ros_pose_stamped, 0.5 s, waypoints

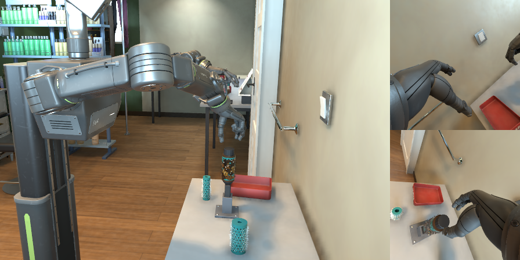R 521 83 270, -1 0 -100, 75 66 -1, 52, tips 13 6 104, 20 70 106, 5 72 105, -9 34 55, -18 32 50. L 473 346 390, 39 -27 -88, -89 15 -43, 81, tips 13 11 103, 20 -89 104, 5 -89 105, -8 -34 56, -18 -33 50. Base. Camera 600 -982 573, -18 95 -25, 98 18 1
right_pose: {position: {x: 0.5207, y: 0.0826, z: 0.2695}, orientation: {x: -0.410, y: -0.912, z: 0.003, w: 0.002}}
right_gripper: {position: 0.0521}
right_thumb: {thumb_x: 0.0128, thumb_y: 0.0065, thumb_z: 0.1045}
right_index: {index_x: 0.0196, index_y: 0.0700, index_z: 0.1055}
right_middle: {middle_x: 0.0052, middle_y: 0.0724, middle_z: 0.1053}
right_ring: {ring_x: -0.0086, ring_y: 0.0340, ring_z: 0.0555}
right_little: {little_x: -0.0179, little_y: 0.0322, little_z: 0.0502}
left_pose: {position: {x: 0.4732, y: 0.3462, z: 0.3897}, orientation: {x: -0.607, y: 0.757, z: -0.232, w: 0.069}}
left_gripper: {position: 0.0806}
left_thumb: {thumb_x: 0.0127, thumb_y: 0.0106, thumb_z: 0.1032}
left_index: {index_x: 0.0198, index_y: -0.0889, index_z: 0.1043}
left_middle: {middle_x: 0.0053, middle_y: -0.0895, middle_z: 0.1053}
left_ring: {ring_x: -0.0084, ring_y: -0.0338, ring_z: 0.0557}
left_little: {little_x: -0.0177, little_y: -0.0330, little_z: 0.0500}
base: {forward: 0.0000, left: 0.0000, turn_left: 0.000}

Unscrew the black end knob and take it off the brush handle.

right_pose: {position: {x: 0.5196, y: 0.0829, z: 0.2322}, orientation: {x: -0.567, y: -0.824, z: 0.002, w: 0.000}}
right_gripper: {position: 0.0417}
right_thumb: {thumb_x: 0.0129, thumb_y: 0.0111, thumb_z: 0.1045}
right_index: {index_x: 0.0196, index_y: 0.0671, index_z: 0.1054}
right_middle: {middle_x: 0.0052, middle_y: 0.0683, middle_z: 0.1053}
right_ring: {ring_x: -0.0086, ring_y: 0.0331, ring_z: 0.0555}
right_little: {little_x: -0.0179, little_y: 0.0332, little_z: 0.0497}
left_pose: {position: {x: 0.4734, y: 0.3460, z: 0.3896}, orientation: {x: -0.607, y: 0.757, z: -0.232, w: 0.069}}
left_thumb: {thumb_x: 0.0127, thumb_y: 0.0103, thumb_z: 0.1033}
left_middle: {middle_x: 0.0048, middle_y: -0.0895, middle_z: 0.1053}
left_ring: {ring_x: -0.0085, ring_y: -0.0340, ring_z: 0.0557}
left_little: {little_x: -0.0174, little_y: -0.0331, little_z: 0.0500}
